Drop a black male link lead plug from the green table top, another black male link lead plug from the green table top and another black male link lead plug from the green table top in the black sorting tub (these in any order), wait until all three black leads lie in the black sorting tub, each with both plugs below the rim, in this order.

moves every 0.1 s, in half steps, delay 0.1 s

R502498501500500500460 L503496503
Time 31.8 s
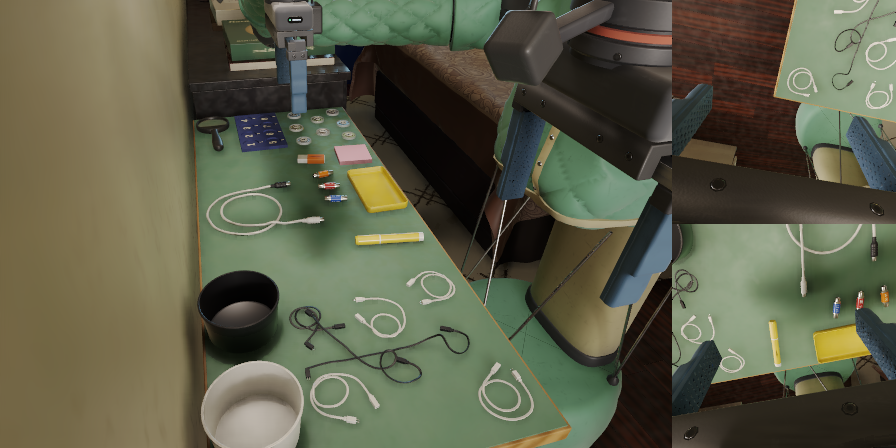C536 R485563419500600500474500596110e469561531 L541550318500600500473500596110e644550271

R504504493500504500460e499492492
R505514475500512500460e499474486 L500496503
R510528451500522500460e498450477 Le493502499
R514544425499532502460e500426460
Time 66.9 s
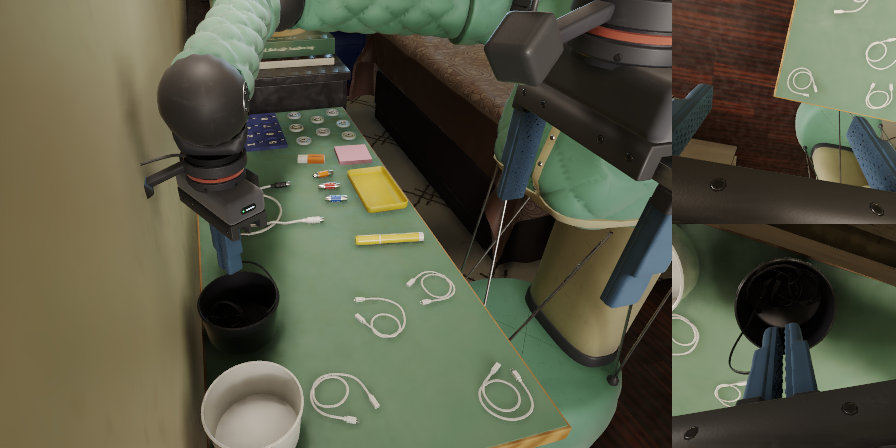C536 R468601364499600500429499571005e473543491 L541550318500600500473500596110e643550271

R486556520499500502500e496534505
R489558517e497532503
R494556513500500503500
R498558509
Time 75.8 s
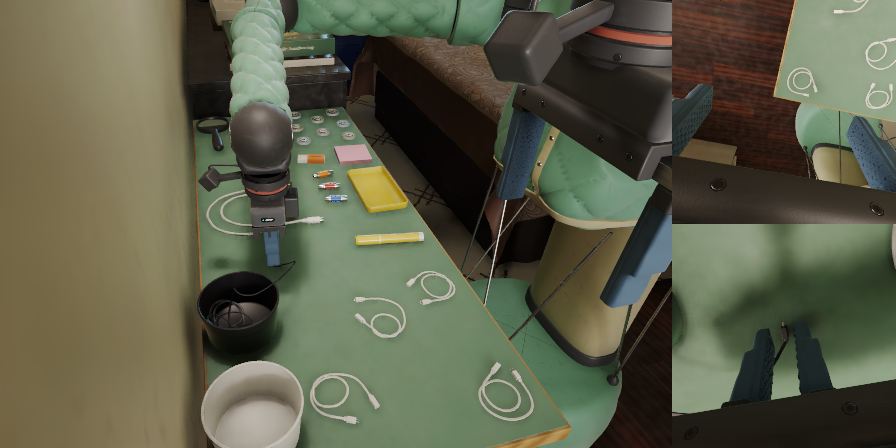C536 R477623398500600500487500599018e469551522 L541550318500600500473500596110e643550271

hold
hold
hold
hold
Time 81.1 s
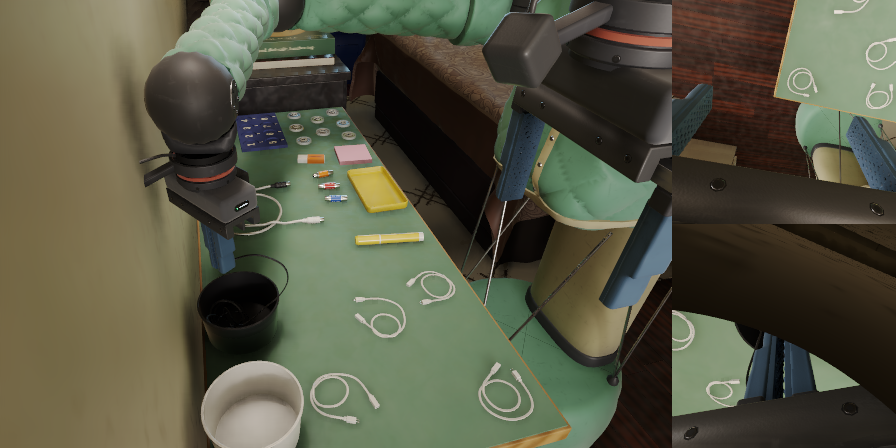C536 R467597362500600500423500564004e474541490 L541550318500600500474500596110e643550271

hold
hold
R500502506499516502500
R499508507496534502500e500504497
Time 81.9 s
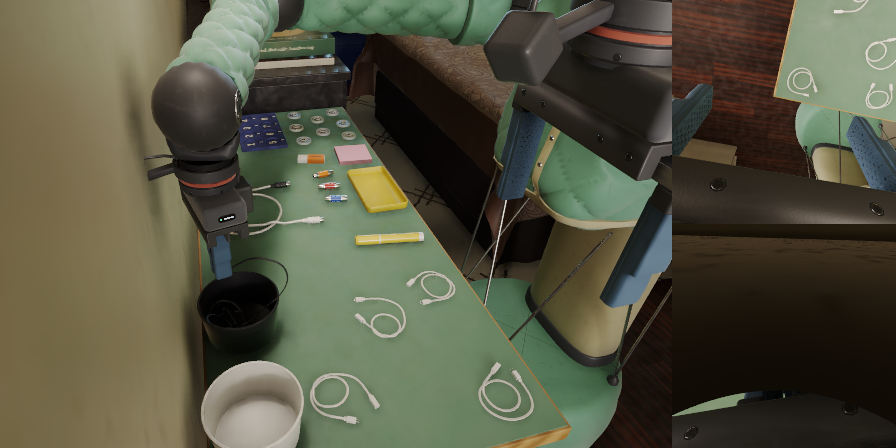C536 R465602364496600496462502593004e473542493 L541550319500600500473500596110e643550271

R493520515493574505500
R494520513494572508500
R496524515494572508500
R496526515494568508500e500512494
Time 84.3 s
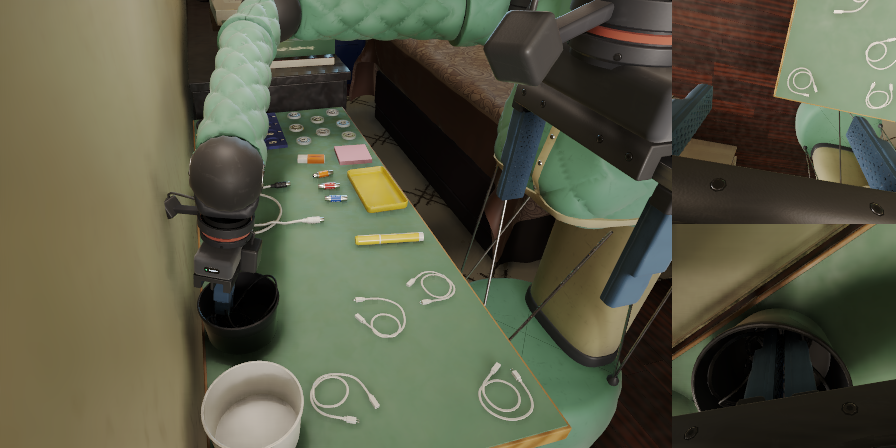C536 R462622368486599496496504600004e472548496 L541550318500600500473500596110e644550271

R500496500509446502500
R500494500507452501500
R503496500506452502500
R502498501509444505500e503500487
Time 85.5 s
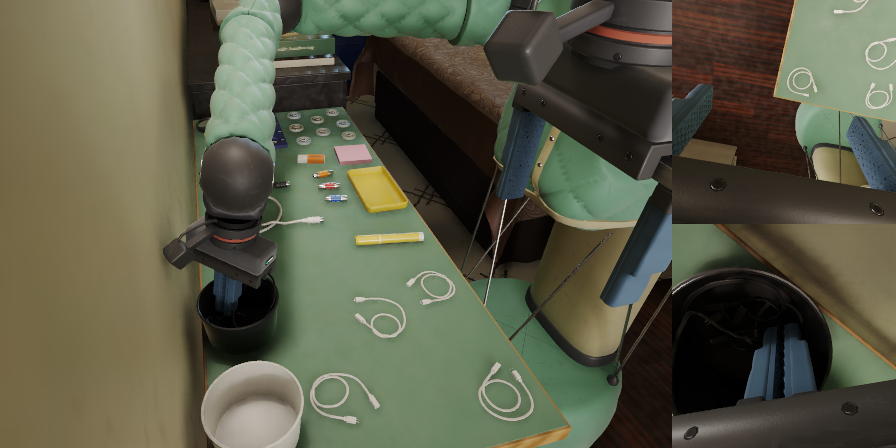C536 R464623368483598494405485527004e472545496 L541550318500600500473500596110e643550271

R506502508512432495500e501512493
R505502507511444496500e502512488
R503500505508460496500
R502498504504480498500
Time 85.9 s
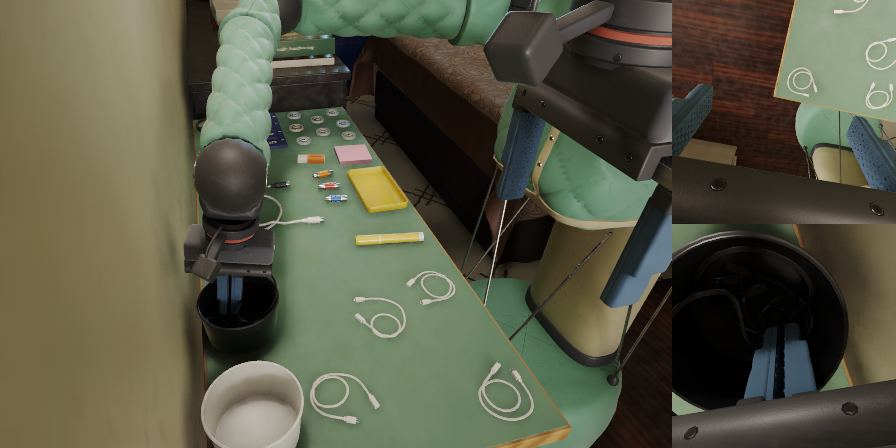C536 R464624369488599496402488485004e472545496 L541550318500600500473500596110e643550271

hold
hold
hold
hold
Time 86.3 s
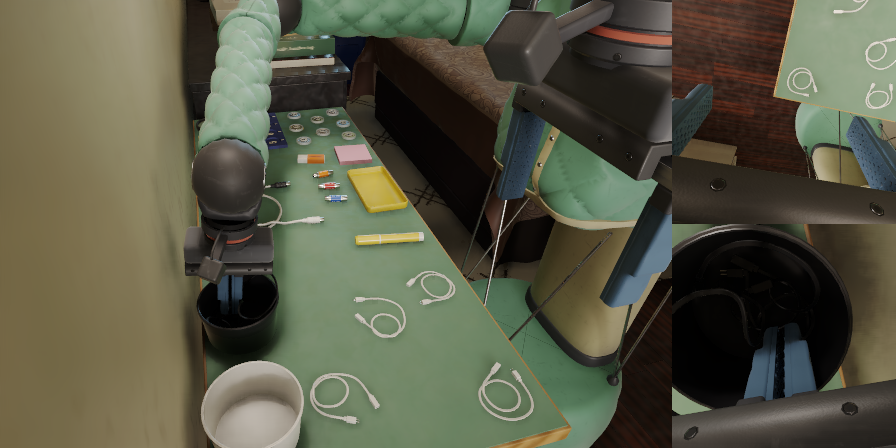C536 R464624370489599496402488483004e472546496 L541550319500600500474500596110e643550271

hold
hold
R503496503500498500514
R503496503500498500512
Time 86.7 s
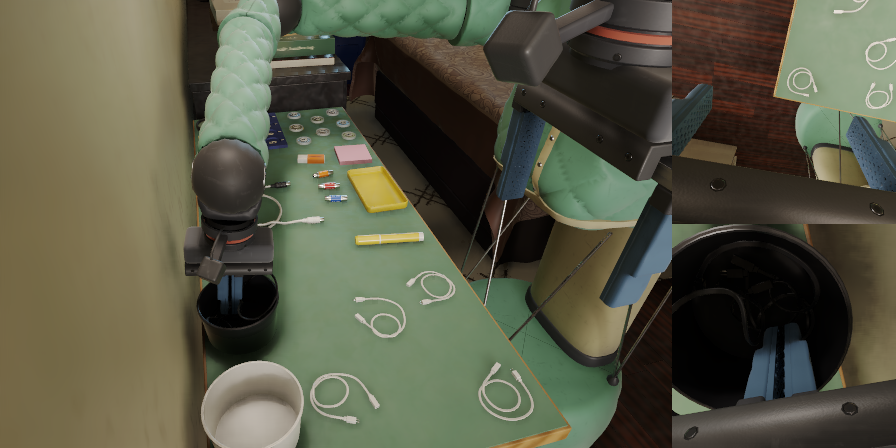C536 R464624370489599496402488482004e472546496 L541550318500600500473500596110e643550271

hold
hold
hold
hold
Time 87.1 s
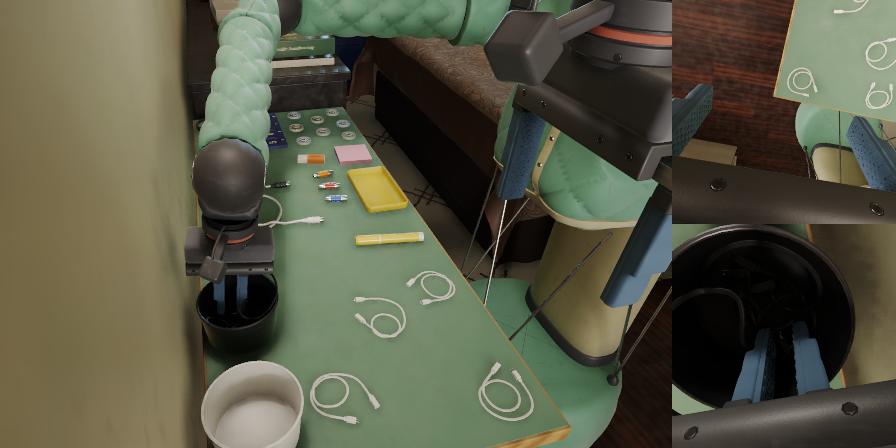C536 R465624370489599496402488482016e472546496 L541550318500600500473500596110e643550271

hold
hold
hold
hold
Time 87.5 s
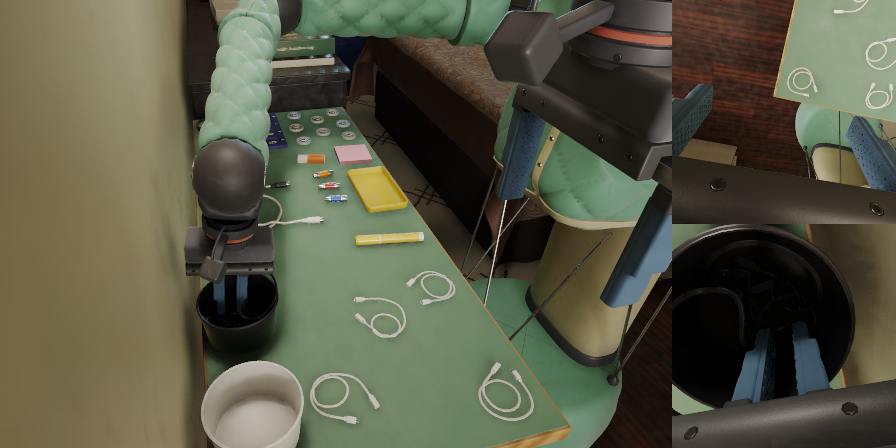C536 R465624370489599496402488482016e472546496 L541550318500600500473500596110e643550271

R502482501
R502466501
R502456501
R503452503
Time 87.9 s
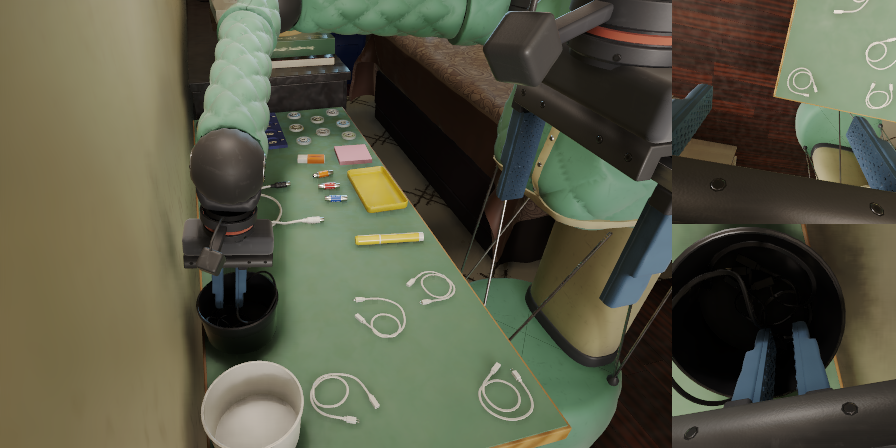C536 R465620370489599496402488482016e472544497 L541550318500600500473500596110e643550271

R504442501e505472488
R504432501e505470491
R506418508500502500500e505464497
R509412523501506498540
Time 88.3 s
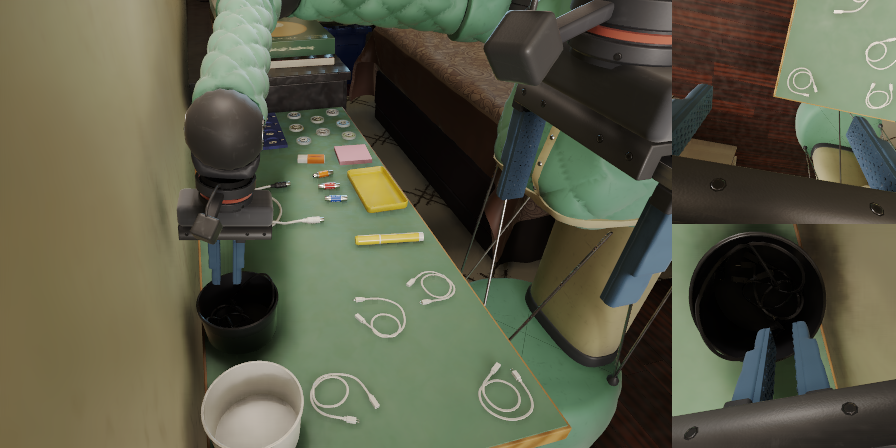C536 R465605370489599497402488482016e473535498 L541550318500600500473500596110e643550271

R514426551502514494540
R519452579503520490540
R521468596502524488540e492496574
R522474595500524487540e495494574
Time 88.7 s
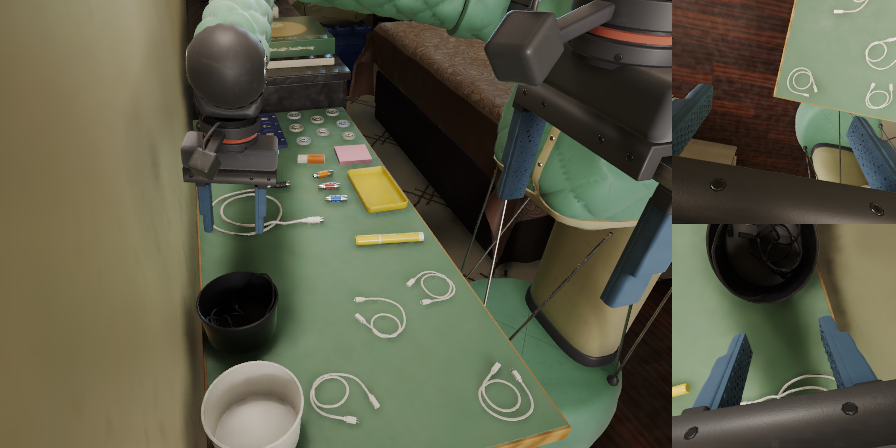C536 R468594382493600499401493493066e472530507 L541550319500600500473500596110e643550271

R520480575501520490534
R514488551501512493500
R506494526501506496500
R502496510
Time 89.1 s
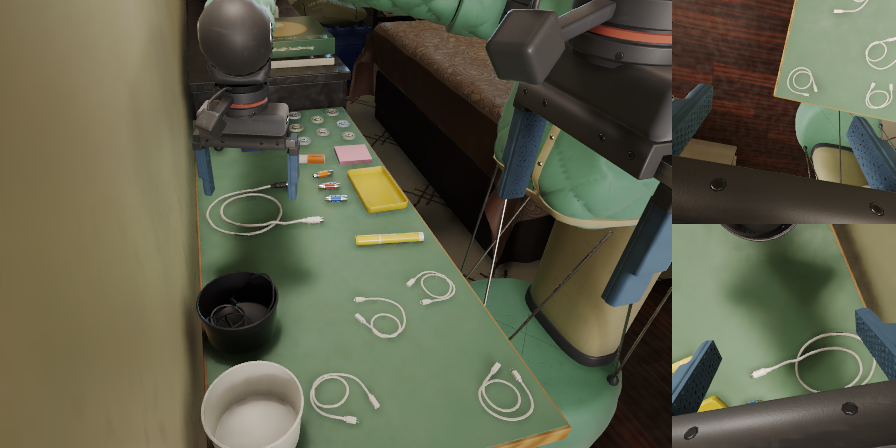C536 R471591395499600499400499505110e471528521 L542550318500600500473500596110e644550271

hold
L503496503
hold
hold
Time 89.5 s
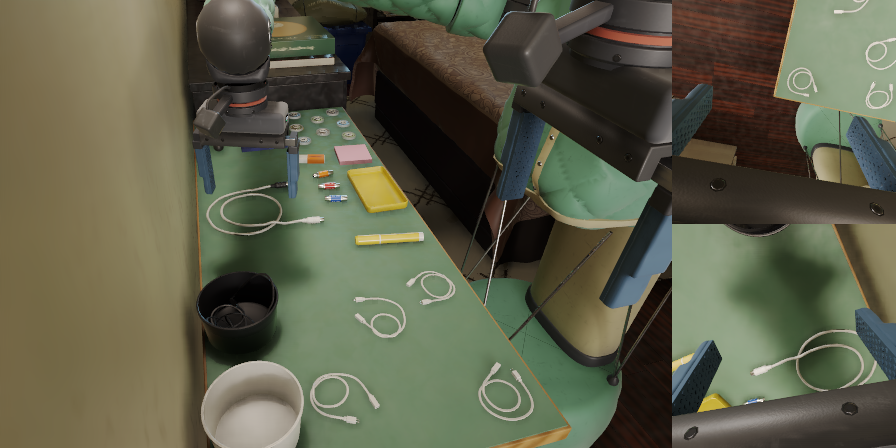C536 R471591396499600500400499505110e471528523 L541550318500600500474500596110e644550271

L500496503
R502498501
hold
hold
hold
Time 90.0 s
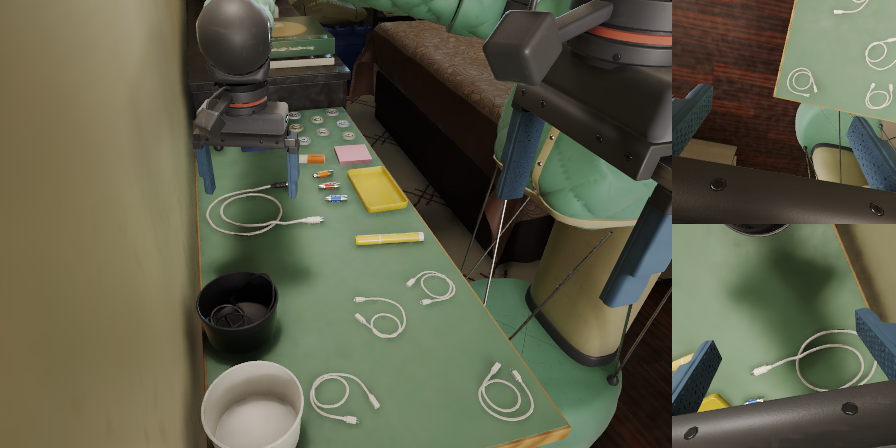C536 R471591396499600500400499505110e471528522 L541550318500600500473500596110e643550271

hold
hold
hold
hold
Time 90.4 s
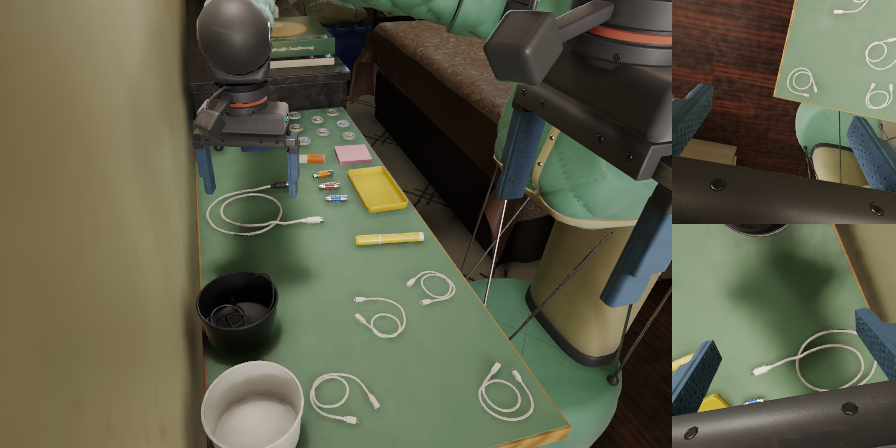C536 R471591396499600500400499505110e471528522 L541550318500600500473500596110e643550271

hold
hold
hold
hold
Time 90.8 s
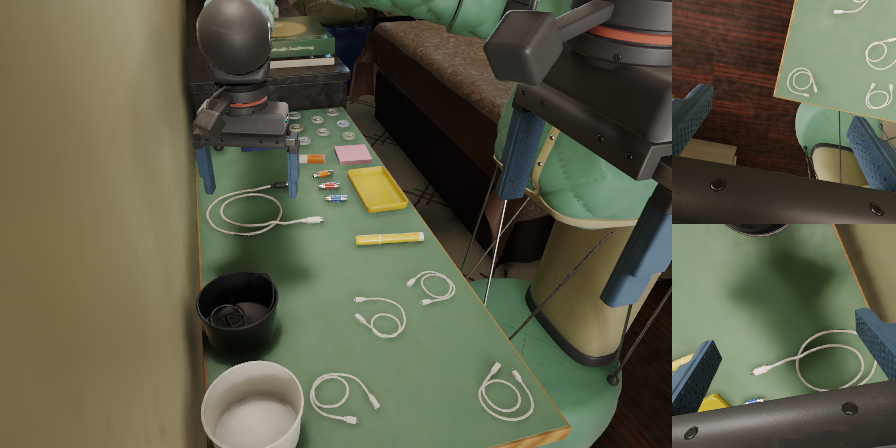C536 R471591396499600500400499505110e471528522 L541550318500600500473500596110e643550271

done
